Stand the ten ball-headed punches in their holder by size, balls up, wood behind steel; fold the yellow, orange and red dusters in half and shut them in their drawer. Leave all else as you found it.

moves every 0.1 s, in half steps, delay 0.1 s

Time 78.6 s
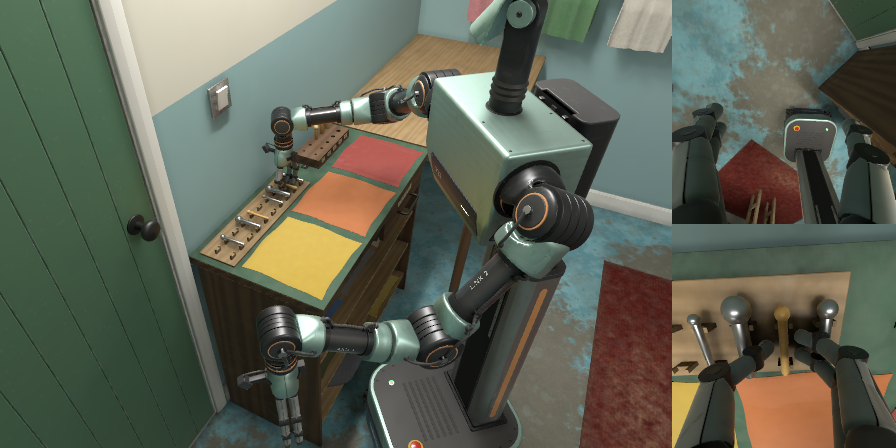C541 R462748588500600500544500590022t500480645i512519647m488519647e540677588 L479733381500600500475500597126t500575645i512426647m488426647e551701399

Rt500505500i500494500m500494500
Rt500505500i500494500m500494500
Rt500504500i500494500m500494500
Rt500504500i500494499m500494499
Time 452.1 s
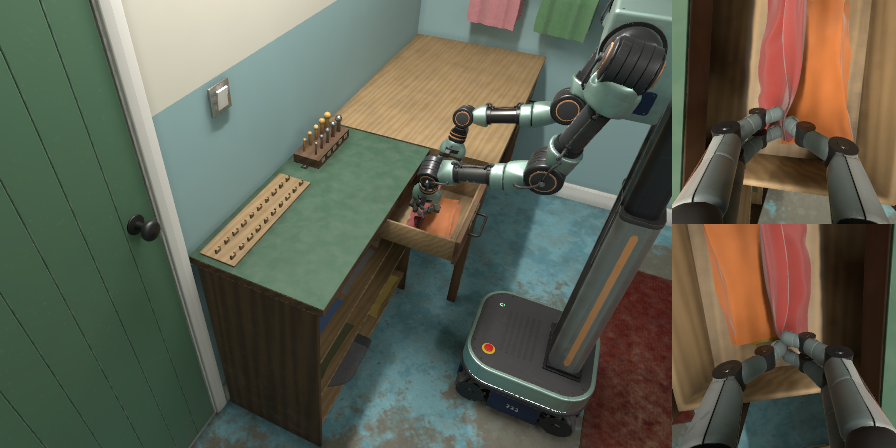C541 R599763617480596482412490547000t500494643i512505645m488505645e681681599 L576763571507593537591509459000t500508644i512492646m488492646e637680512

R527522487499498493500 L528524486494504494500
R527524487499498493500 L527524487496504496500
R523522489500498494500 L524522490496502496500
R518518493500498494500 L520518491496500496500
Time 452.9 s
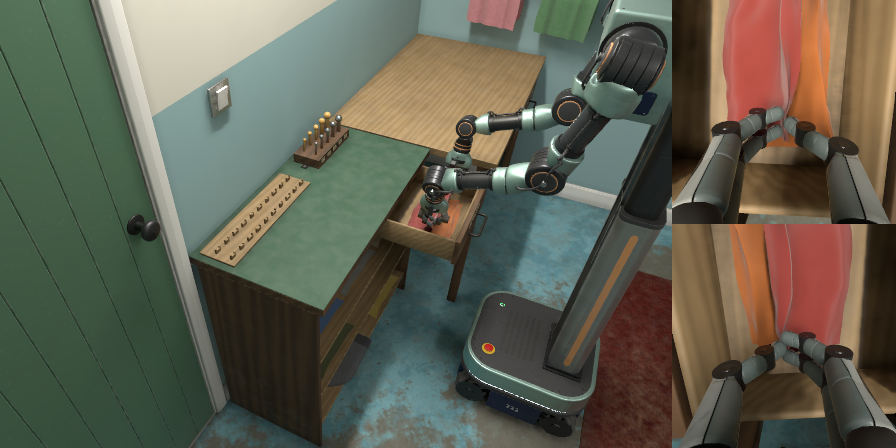C541 R607771613488597480411498545000t500494643i512505645m488505645e682681598 L584771567513594532590502456000t500508644i512492646m488492646e637681512

hold
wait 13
R504500499500498497500 L504502499499500499500
R508504497499498496500 L507506496497502494500
R511508494497498492500 L510508496494504492500
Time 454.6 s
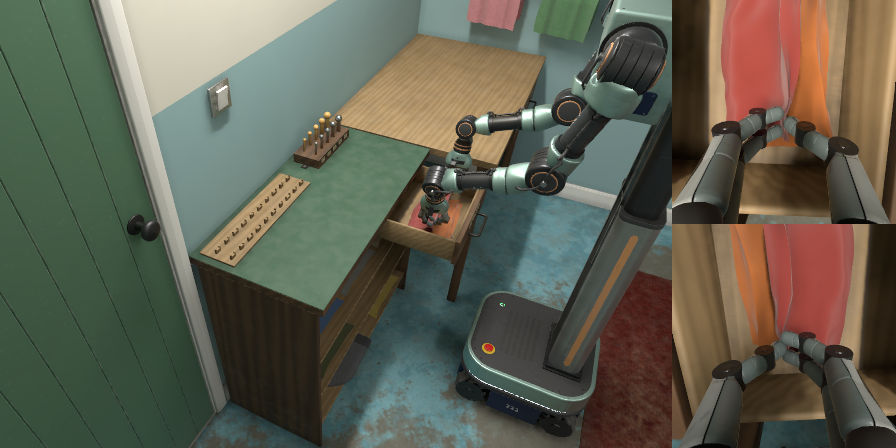C541 R607771613488597480411498545000t500494643i512505645m488505645e681681598 L585771567514594531590502456000t500508644i512492646m488492646e637681512

R513512493496498487500 L511510494493504490500
R513514493496496484500 L514512494491504489500
R513512493496496484500i500493497 L516512493491506486500
R514510494497496486500 L511508494491506489500
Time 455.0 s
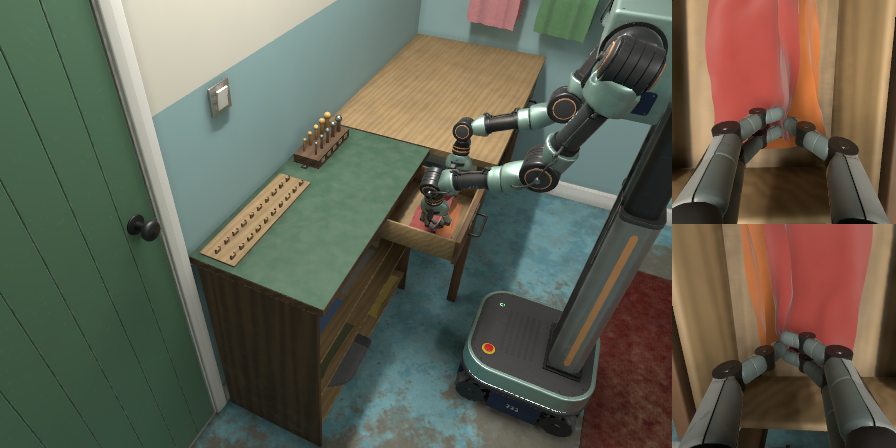C541 R610774611497597478410507543000t500494643i512505645m488505645e677680600 L587774566521594526588493454000t500508644i512492646m488492646e633679514

R510506496499498487500 L508506494493504493500
L506502497494502497500
R503498497
hold
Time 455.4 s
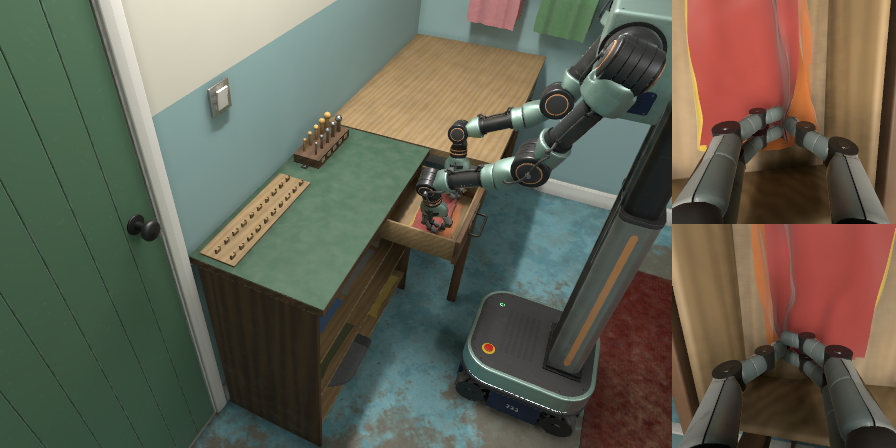C541 R611776611506597476410516541000t500494643i512505645m488505645e673678602 L589776565528594520586485452000t500508644i512492646m488492646e629677516

hold
hold
L503498500
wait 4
L501498499
Rt500505498i500497499m500497499 Lt500494497i500506497m500505497
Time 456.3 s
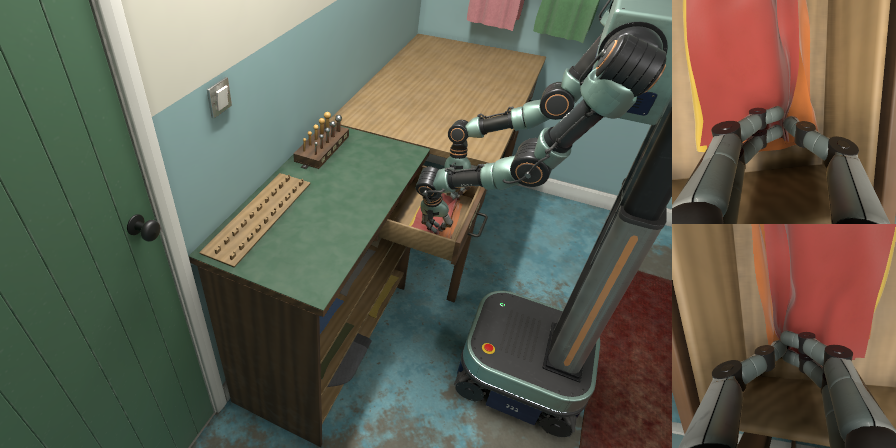C541 R611776611506597476410516541000t500494643i512505645m488505645e673678602 L589776565528594520586485452000t500508644i512492646m488492646e629677516

Rt500497501i500504501m500504501 Lt500501500i500499500m500499500
Rt500491502i500509502m500508502 Lt500506502i500495501m500494501
Rt500490502i500509501m500509501 Lt500507502i500494501m500494501
Rt500493502m500506501
Rt500498500 Li500498500m500498500
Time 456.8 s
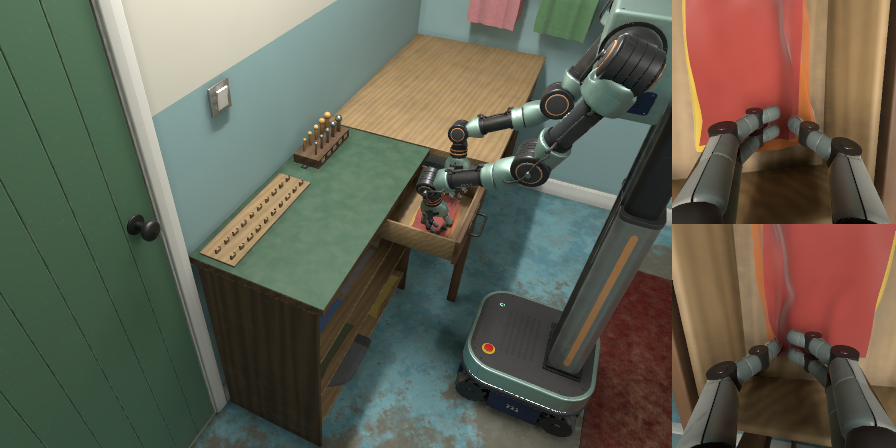C541 R611776611506597476410516541007t500487645i512512646m488512646e673678602 L589776565528594520586485452008t500513645i512488646m488488646e629677516

Ri500501500
Rt500498500i500502500m500502500 Lt500502500i500498500m500498500
hold
Rt500496500i500503500m500504500 Lt500503500i500496500m500496500
Ri500503500m500503500
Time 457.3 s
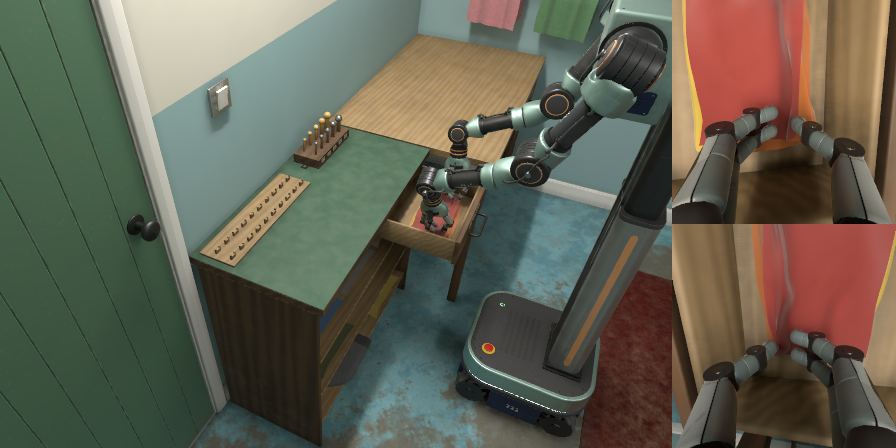C541 R611776611506597476410516541014t500484645i512515646m488515647e673678602 L589776565528594520586485452014t500516646i512485647m488485647e629677516

hold
hold
Rt500499500i500501500m500501500 Lt500502500i500499500m500499500
Ri500501500
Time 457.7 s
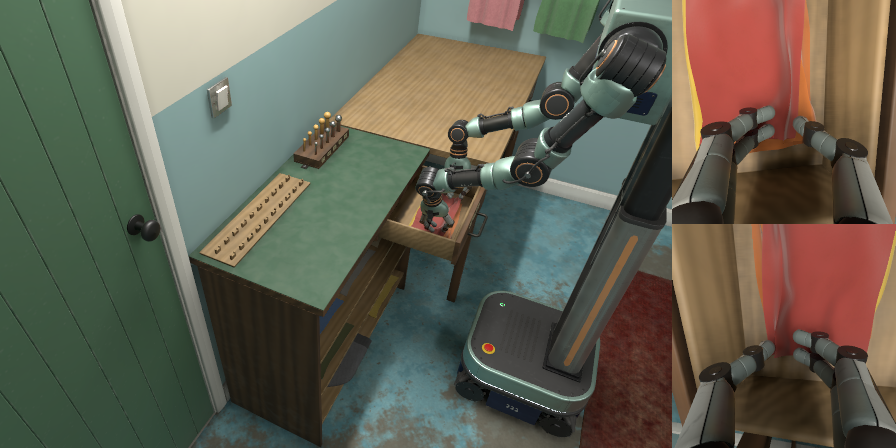C541 R611776611506597476410516541021t500480645i512518646m488518647e673678602 L589776565528594520586485452021t500520646i512482647m488482647e629677516

R503496500 Lt500501500
R503492500499500501500 L501492499501500499500
R501484501497500503500 L500484500504500499500
R500474500496500501500 L500474500506500497500
R500466500496500501500 L500466500
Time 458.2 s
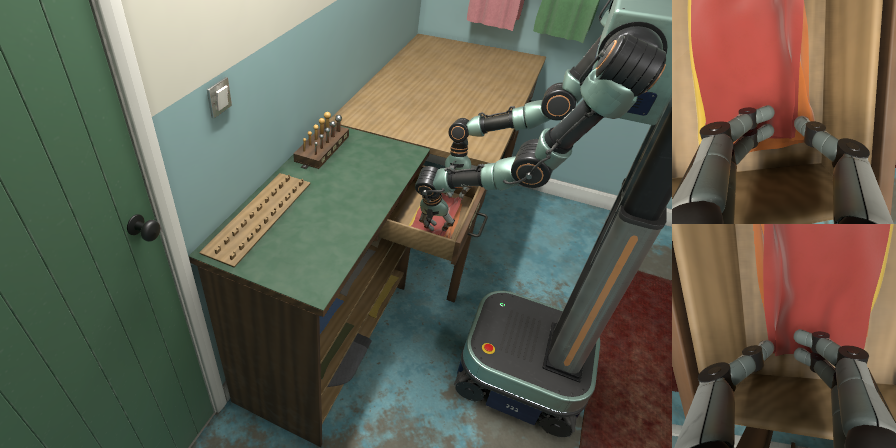C541 R611774611505597475410515541021t500480645i512519646m488519647e674678602 L589774565528593522586485451022t500520646i512481647m488481647e629678516

R500456500496500501500 L499454499504498499500
R500450500496500504500 L500450500506498500500
R500446500497500506500 L500446500507498501500
R501446501499502507500 L500446500507498501500
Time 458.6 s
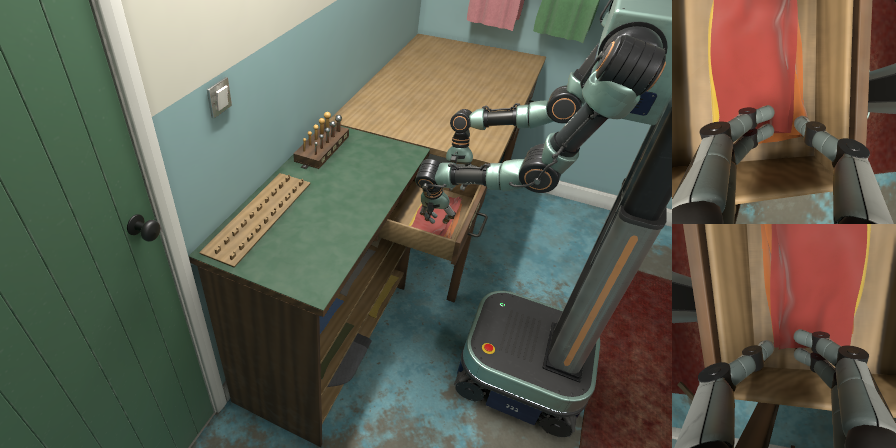C541 R611765611502596472410514541021t500480645i512519646m488519647e678680600 L588765565529592525586486452022t500520646i512481647m488481647e634680513

R500446500499502507500 L501446499509498503500
R503448500497502509500 L501448499507498504500
R503452497497502509500 L504452499507498504500
R507460499499502507500 L504460499506498503500
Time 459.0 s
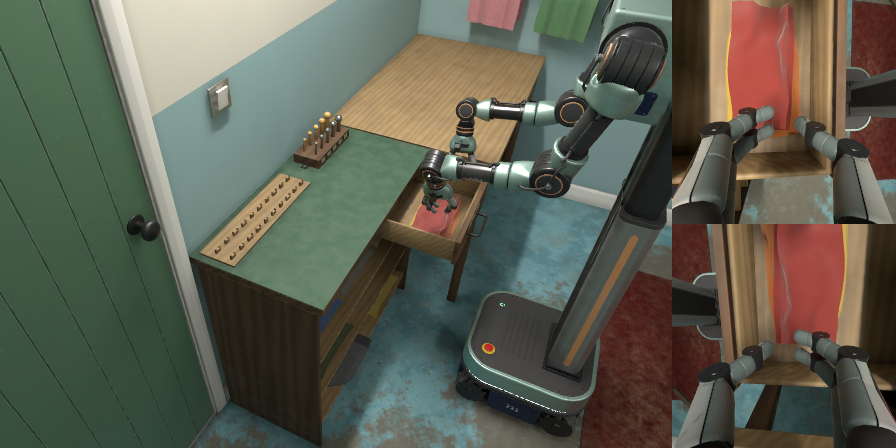C541 R611754611497596471410510542021t500480645i512519646m488519647e684682597 L588754565526592530588491452022t500520646i512481647m488481647e640681510

R506470497 L506470497504498501500
R503478497500500503500 L503478497
L501488499
hold
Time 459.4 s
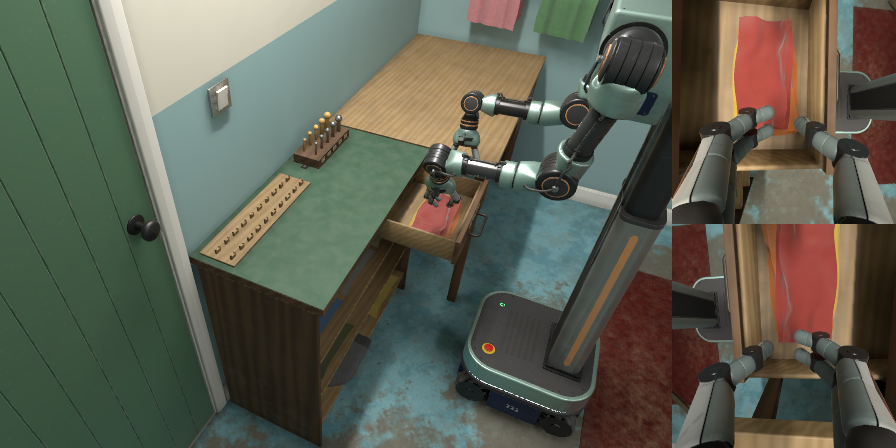C541 R611749611493595471410507542021t500480645i512519646m488519647e687682595 L589749565525591533588493453022t500520646i512481647m488481647e644682509

hold
R501498501
hold
hold
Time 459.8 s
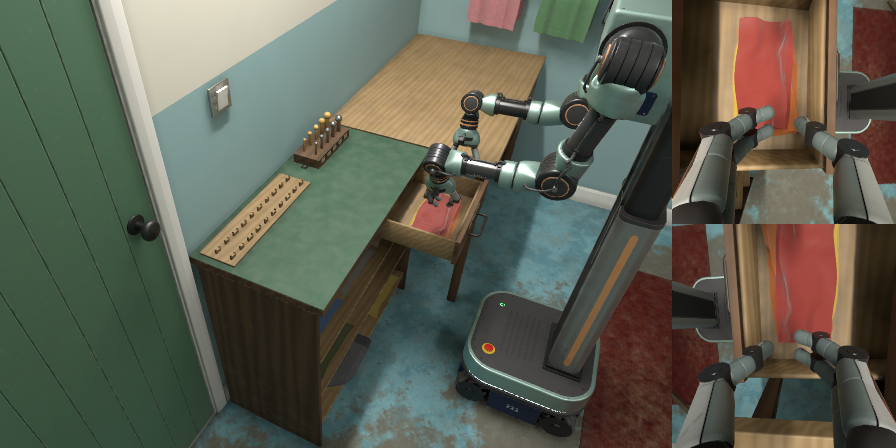C541 R611749611494595471410507542021t500480645i512519646m488519647e687682595 L589749565525591533588493453022t500520646i512481647m488481647e643682509

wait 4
B500507500
B499521500
L501498496501500501500 B499538500
B499550500
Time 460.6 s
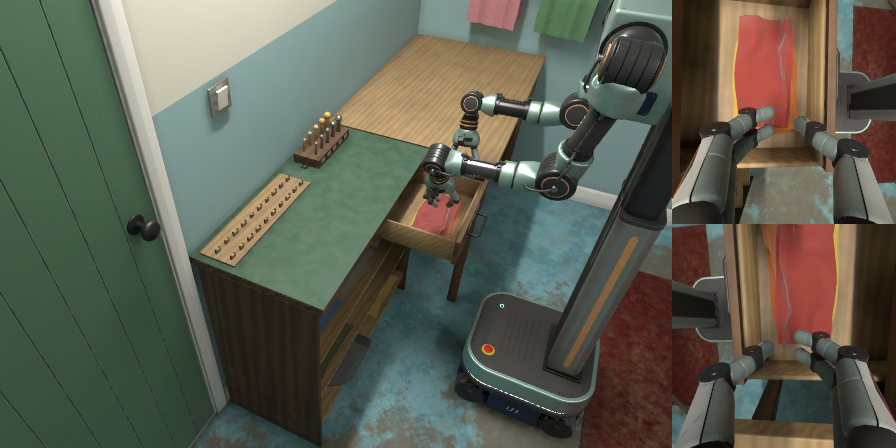C541 R611749609493595470410507542021t500480645i512519646m488519647e686682592 L588749563525591532588493453022t500520646i512481647m488481647e642682506

B500558500
B499559500
B499556500
B499545500
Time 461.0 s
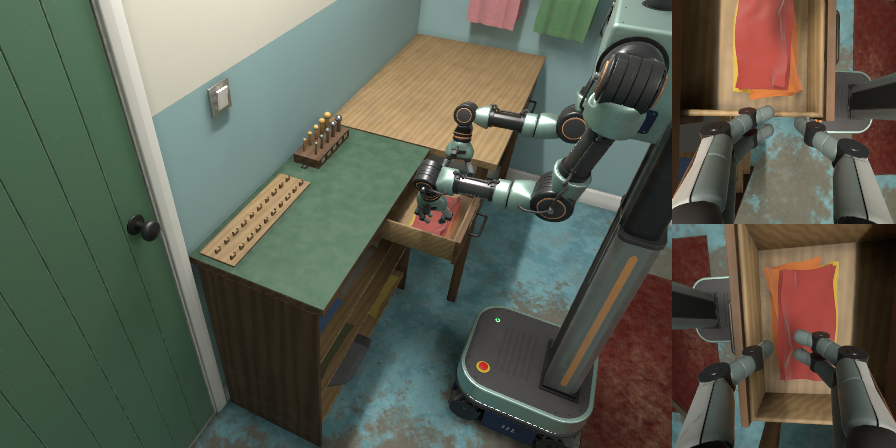C541 R600749587494595471410507542021t500480645i512519646m488519647e676682572 L578749541524591534588494453022t500520646i512481647m488481647e633682485

B500530500
B500514500
hold
L504498507
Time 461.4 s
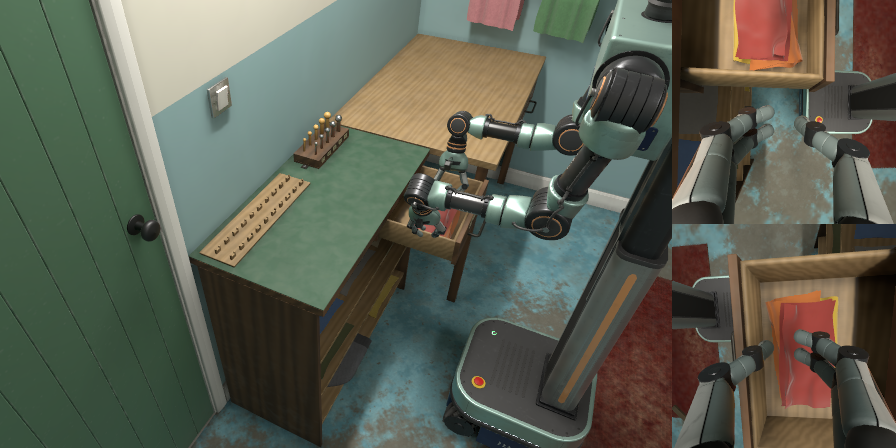C541 R594749575494596471410507542021t500480645i512519646m488519647e670682560 L572749529524591534588494453022t500520646i512481647m488481647e627682473

hold
hold
hold
hold
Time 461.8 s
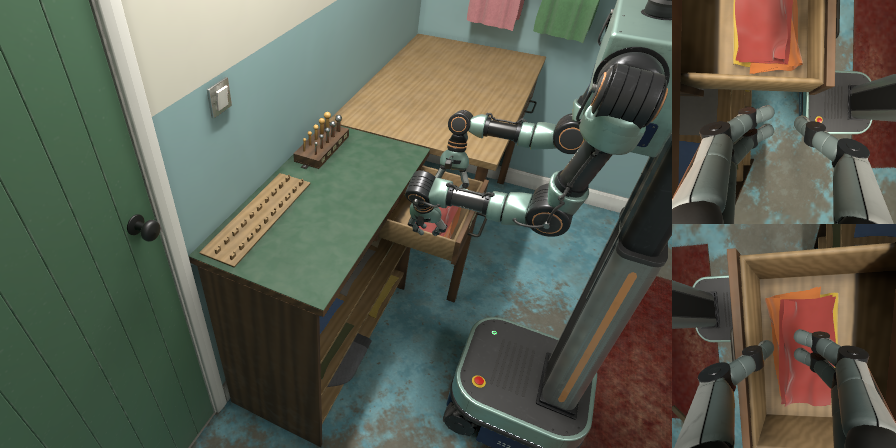C541 R595749577494595471410507542021t500480645i512519646m488519647e671682560 L572749531524591533588494453022t500520646i512481647m488481647e627682474

hold
hold
hold
hold
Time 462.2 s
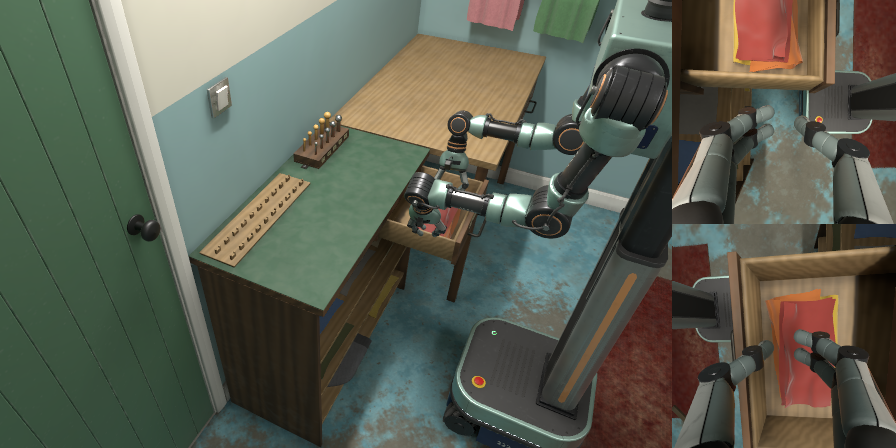C541 R595749576494595471410507542021t500480645i512519646m488519647e671682560 L572749530524591533588494453022t500520646i512481647m488481647e627682474

hold
hold
hold
R510498499500500503500t500502500i500498500m500498500
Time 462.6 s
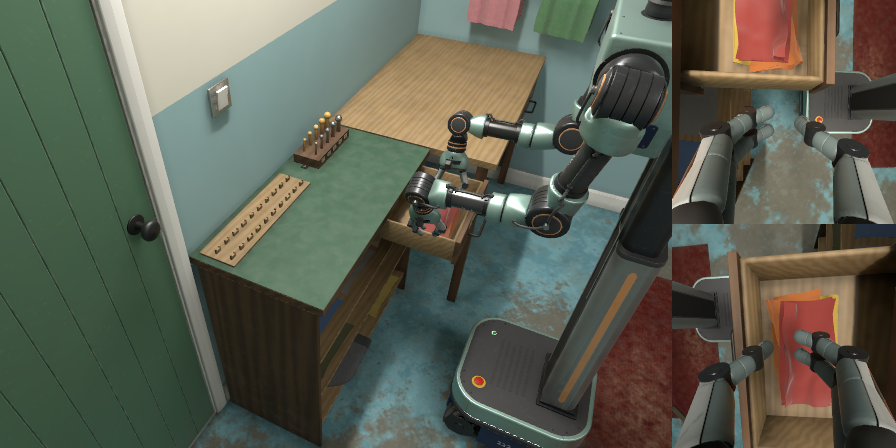C541 R595749576494595471410507542021t500480645i512519646m488519647e671682560 L572749530524591533588494453022t500520646i512481647m488481647e627682474

R521498498503502506500t500505499i500497499m500496499
R534498497506504506500t500503500i500497500m500496500
R544498495509504508500t500506498i500496499m500495499
R555500493511504511500t500515494i500488496m500488496
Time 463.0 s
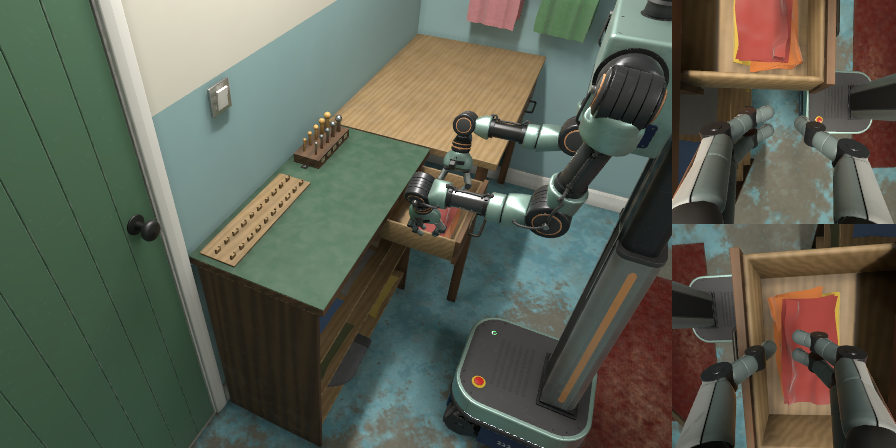C541 R598749576491596473410504544015t500484645i512517646m488516646e675683558 L572749530524591533588494453022t500520646i512481647m488481647e627682474

R564504493513504513500t500503501i500496501m500496501
R568504491511504514500t500499502m500499501
R564506493511504514500t500498503i500500502m500499502
R565510491511504514500t500502501i500496500m500496500
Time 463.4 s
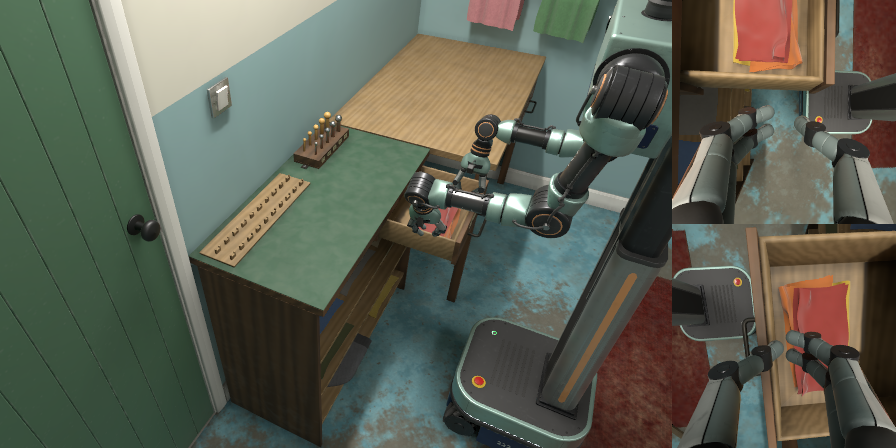C541 R608749575483596480411494546001t500491643i512510645m488509646e691683550 L572749530524591533588494453022t500520646i512481647m488481647e627682474

R565514488513504513500t500504501i500495500m500495500
R566520487513504513500t500504500i500495500m500496500
R564526487511504514500t500503499i500498499m500498499
R561532487511504514500t500513494i500490496m500490496
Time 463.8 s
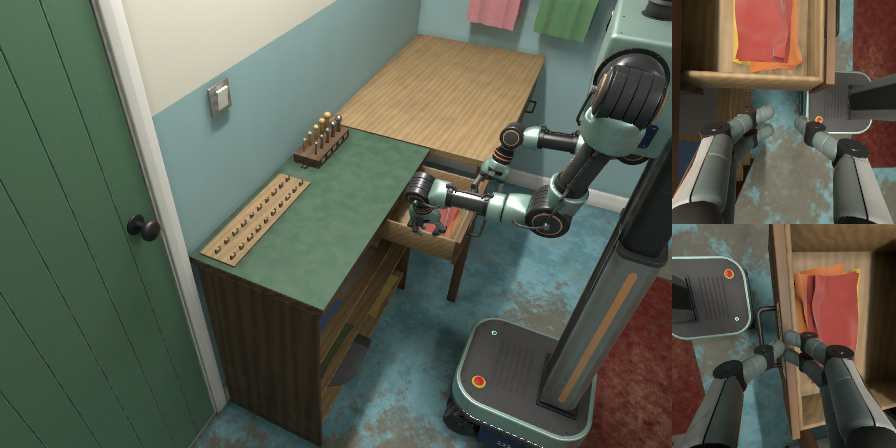C541 R623752572473596490414481547000t500493646i512507647m488506647e707678542 L572749530524591533588494453022t500520646i512481647m488481647e627682474

R555534487513504513500t500523487i500482491m500482491
R548540486514504511500t500524484i500480489m500480489
R542544486514502511500t500517490i500486493m500485493
R540552486513502513500t500510494i500492496m500491495
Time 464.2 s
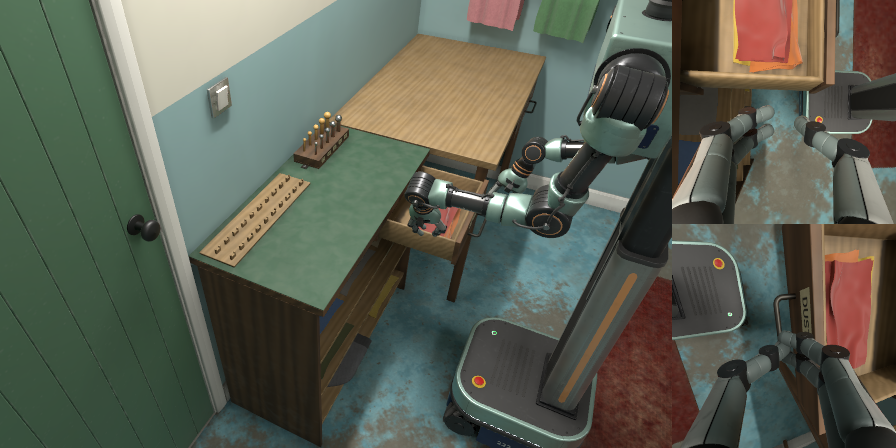C541 R633759570464593499418469548000t500499643i512502645m488502645e718672537 L572749530524591533588494453022t500520646i512481647m488481647e627682474

R534558488511502511500t500503498i500498499m500496498
R523558494511502508500t500497501i500502501m500501501
R513558496510502504500i500502501
R501554499509500503500t500499500
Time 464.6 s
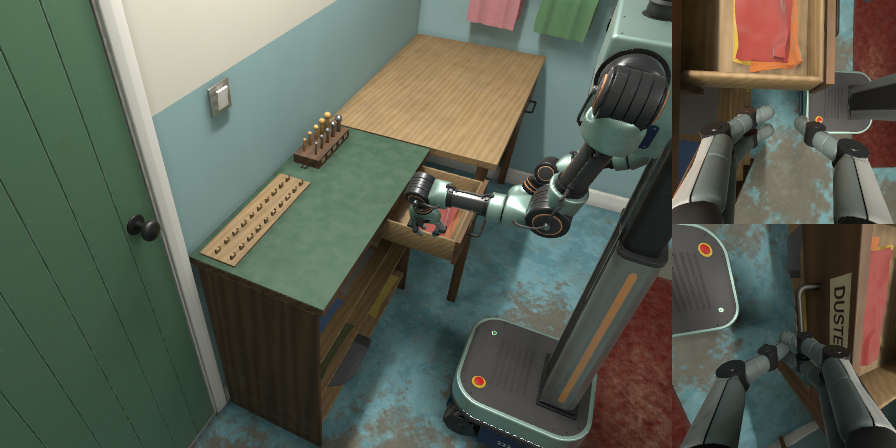C541 R640771568458590507421459546000t500496644i512503645m488503646e722670536 L572749530524591533588494453022t500520646i512481647m488481647e627682474

R496544499508500500500
R496534501507500499500
R496524501506500497500
R497512503
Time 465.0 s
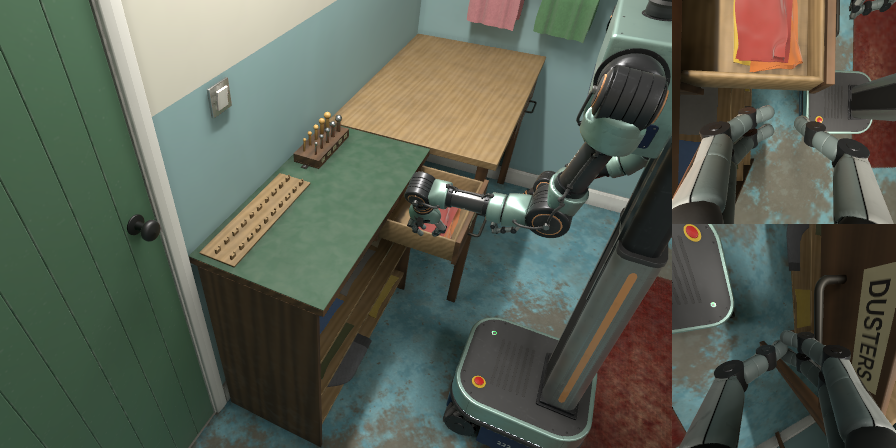C541 R640781568457590512421456543000t500495644i512504646m488503646e717673537 L572749530524591533588494453022t500520646i512481647m488481647e627682474

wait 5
Ri500499500
hold
hold
R496500501
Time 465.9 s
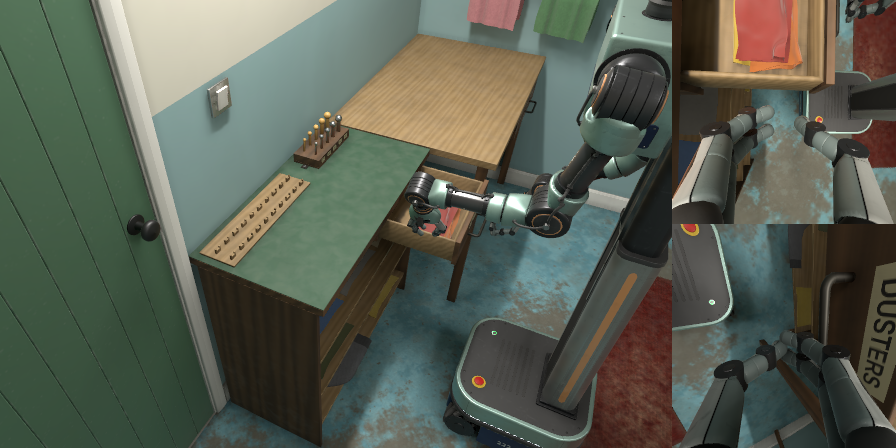C541 R639782568458590514421456543000t500495644i512504646m488503646e715674538 L572749530524591533588494453022t500520646i512481647m488481647e627682474

R489500506
R486498509
R483498509
R479498510t500501500
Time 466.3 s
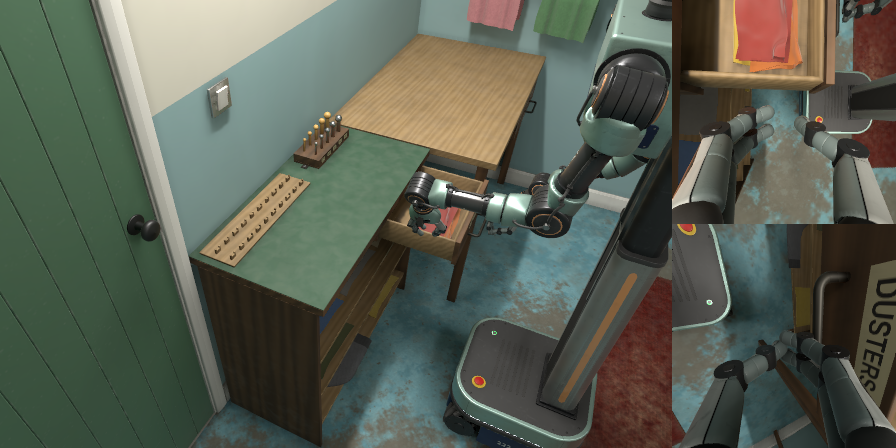C541 R637782570458590514421456543000t500495644i512503646m488503646e714675538 L572749530524591533588494453022t500520646i512481647m488481647e627682474

R475498511
R470498516
R461498520
R453498524m500501500
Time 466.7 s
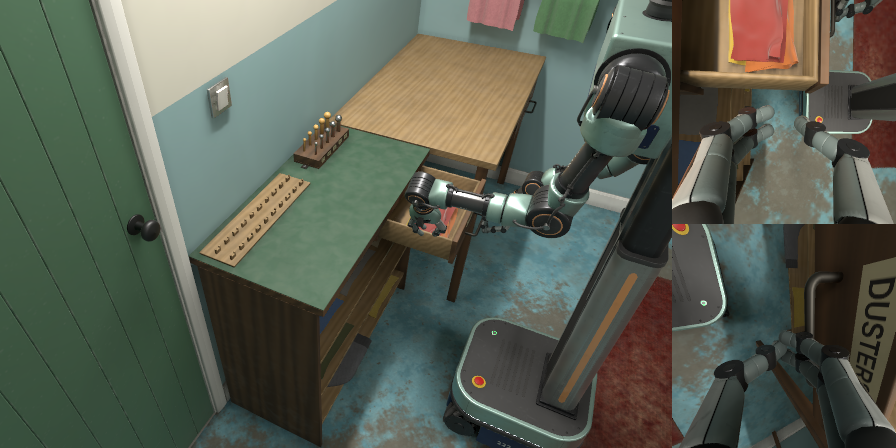C541 R632782572458590513421457543000t500495644i512503646m488502646e711676540 L572748530524591533588494453022t500520646i512481647m488481647e627682474

R451498524
R449498526
R448498524
R448498524
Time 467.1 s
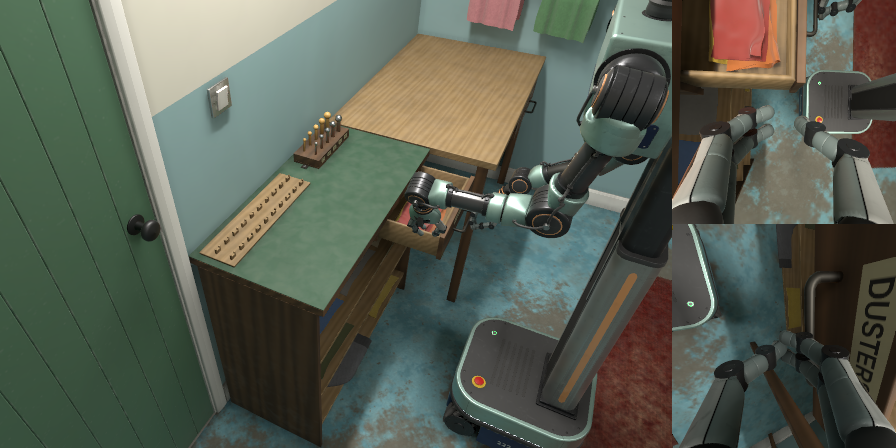C541 R624782576458590513421456543000t500495644i512503646m488502646e705679544 L572749530524591533588494453022t500520646i512481647m488481647e627682474

R448500524
R448498524
R449498526t500501499
R451498524
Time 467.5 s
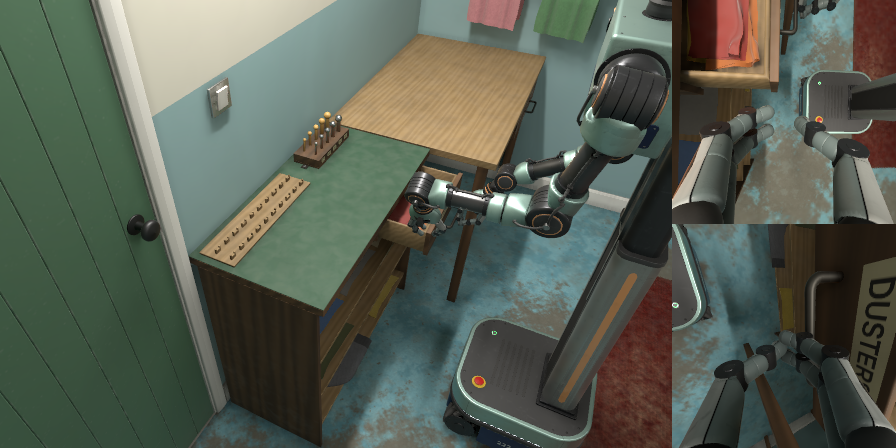C541 R612782582458590513421456543000t500495644i512503646m488502646e696682549 L572749530524591533588494453022t500520646i512481647m488481647e627682474

R451498524
R448498524
R448498524
R449498526t500501500
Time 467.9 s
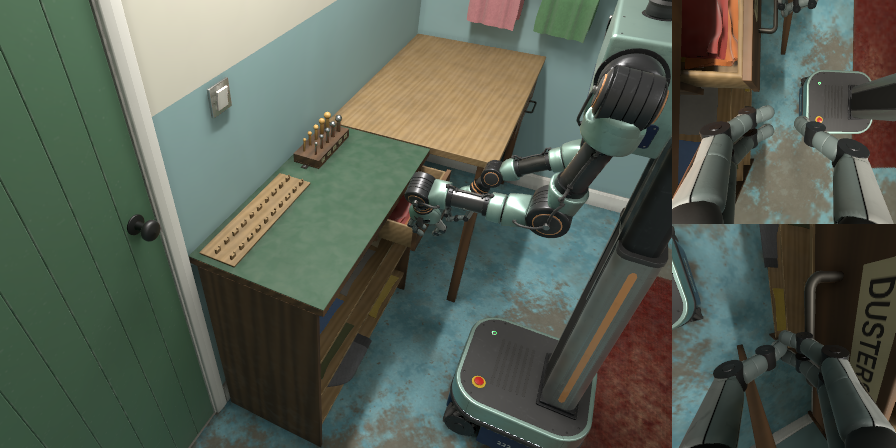C541 R602782587458590514421456543000t500495644i512503646m488502646e688683554 L572749530524591533588494453022t500520646i512481647m488481647e627682474

R451498524
R451498524
R451498524
R456498521
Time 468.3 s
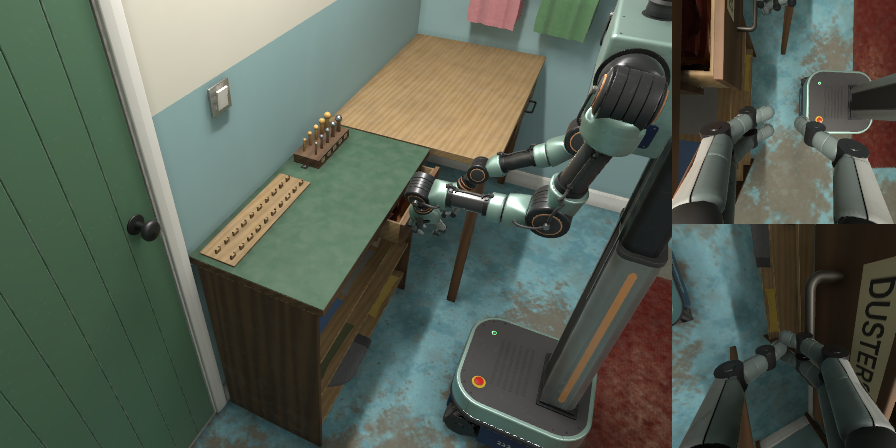C541 R593782592458590514421456542000t500495644i512503646m488502646e678683559 L572749530524591533588494453022t500520646i512481647m488481647e627682474

R462498519
R469498514
R477498511
R484498507
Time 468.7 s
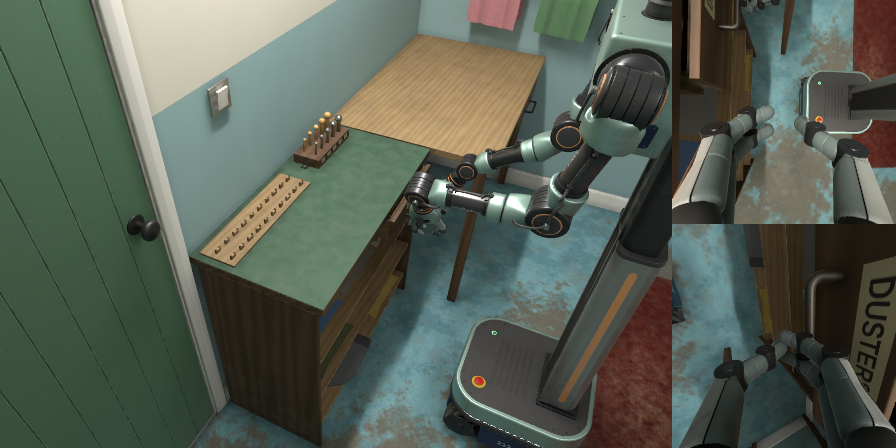C541 R585782595458590514421456542000t500495644i512503646m488502646e670682564 L572749530524591533588494453022t500520646i512481647m488481647e627682474

R489500506t500500499
hold
hold
Rt500501500
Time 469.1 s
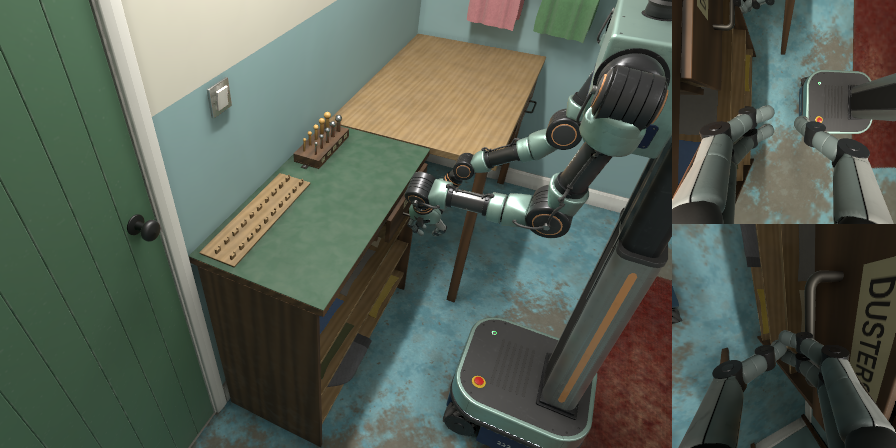C541 R583782596458590514421456542000t500494644i512503646m488502646e667682566 L572749530524591533588494453022t500520646i512481647m488481647e627682474

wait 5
Rm500501500
R500498500
R496498501
R490498504
R484498507
R483498509
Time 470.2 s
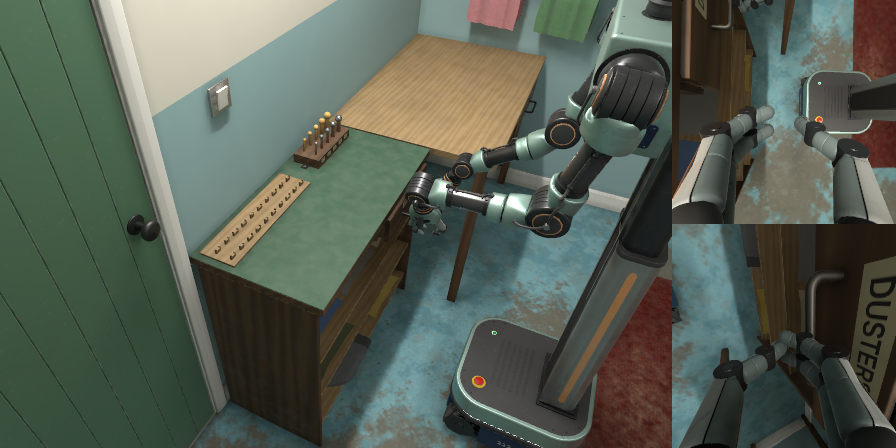C541 R582782597458590514421456542000t500494644i512503646m488502646e666681566 L572749530524591533588494453022t500520646i512481647m488481647e627682474

R483498509
R484498507
R489498506
R490498504
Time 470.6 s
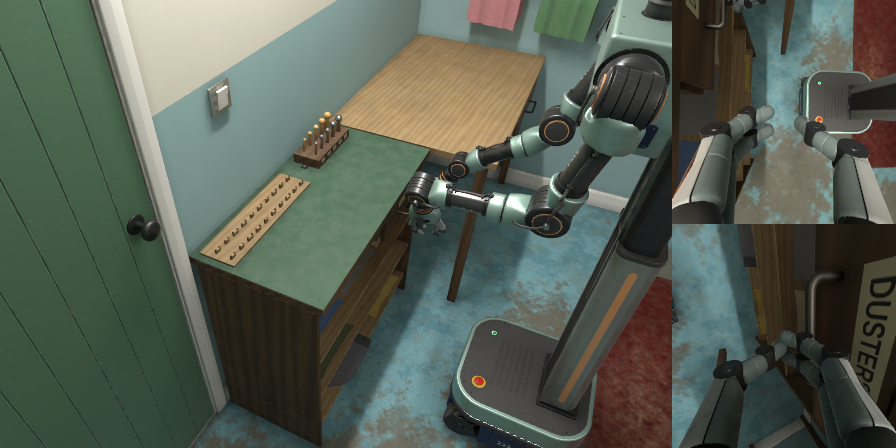C541 R579782598458590514421456542000t500494644i512503646m488502646e662680568 L572749530524591533588494453022t500520646i512481647m488481647e627682474

hold
hold
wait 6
R504498499501500499500m500502501 L501498496499500501500t500506500i500493500m500493500
R513496496503502497500t500499500i500502500m500503501 L501498490497500503500t500515500i500485500m500485500
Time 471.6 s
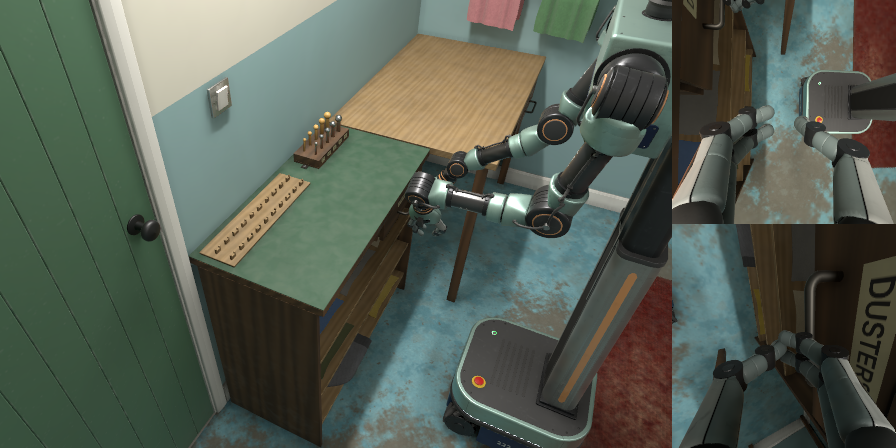C541 R579782599458590514421456542000t500494644i512502646m488502645e661680569 L572749530524591533588494453022t500520646i512481647m488481647e627682474

R523494491501500496500t500484506i500517505m500518506 L503498486496500504500t500522500i500478500m500478500
R534490486501500496500t500457508i500543507m500542507 L504498479496498504500t500525500i500474500m500474500
R544486484503500494500t500437501i500562501m500562501 L506498475496498507500t500526500i500473500m500473500
R548482483501500493500t500446494i500548497m500550497 L505498469494498509500t500527499i500473499m500474499
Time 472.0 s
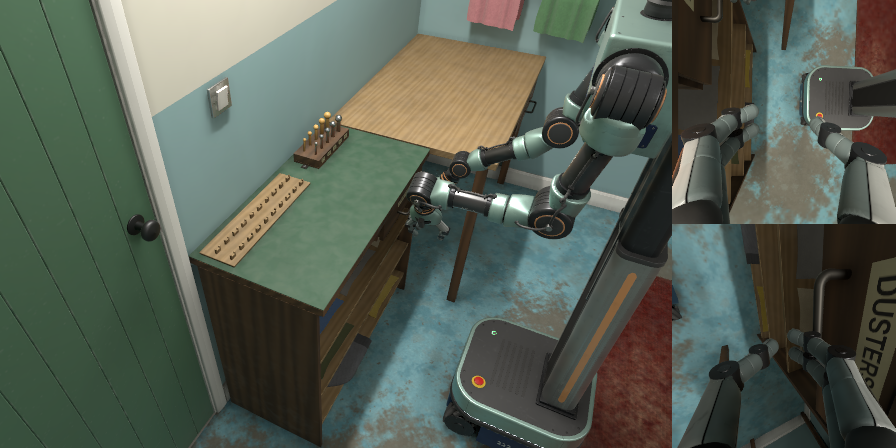C541 R582782597460591515420458542026t500477650i512520651m488521652e666681566 L572749528522592531588495454065t500542646i512460647m488460647e629683472

R545478486500500494500t500469493i500538492m500539492 L505498469492498509500t500525499i500475499m500475499
R540474488500500494500i500526492m500529490 L503498469492498509500t500517499i500483499
R545480486500500492500t500497499i500510497m500510496 L503500472492500509500t500507500
R541476487500500492500i500501500m500500499 L504500470492500509500t500502500
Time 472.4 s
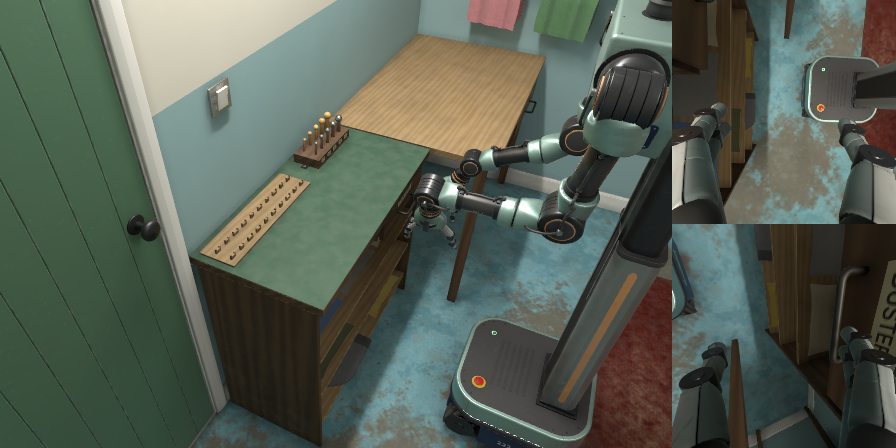C541 R592778594465592515418462542126t500424646i512574647m488575647e676683559 L573748521516595527589498455126t500573646i512428647m488428646e634683470

R542472488497500492500t500501500i500497501m500496501 L505498469492498509500
R540468488497500492500 L505498469492498509500
R541468490496500490500 L505498469492500509500
R538464490497500489500 L503498469492500509500
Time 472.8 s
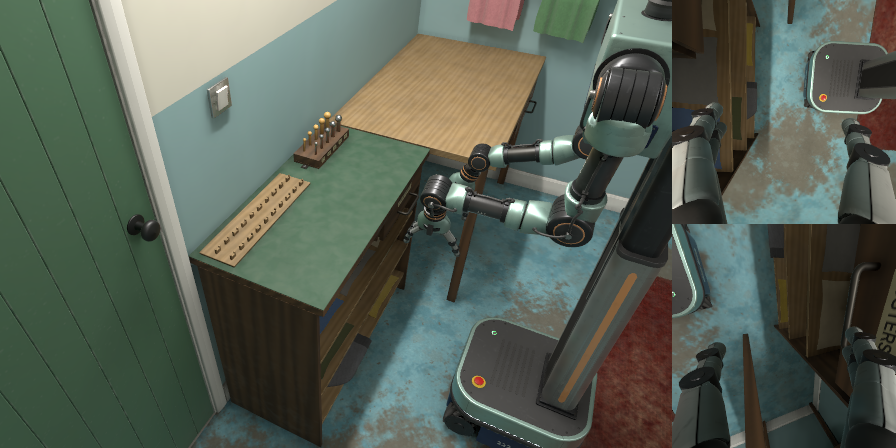C541 R600773591470594514416467542126t500425646i512574646m488575646e684683555 L573749515510597522590501456126t500575646i512426646m488426646e638683467

R537462491497500489500 L503498469492500509500
R537458491496500490500 L503498469492498509500
R537456494494500489500 L505498469492498509500
R535454496496500487500 L505498469493500510500
